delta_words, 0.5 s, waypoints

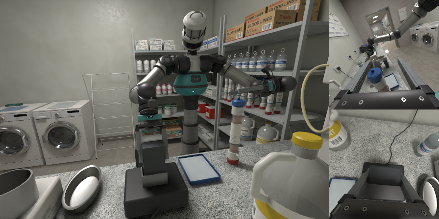R -43 270 420, 11 82 -56, -98 0 -20, 70. L 313 111 663, -99 12 -4, -1 28 96, 80. Camera 435, -1 26 96, 100 3 0

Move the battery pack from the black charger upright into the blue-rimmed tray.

R right 39 up 54 away 28 tipnear 1 close 10 L away 1 tipaway 0
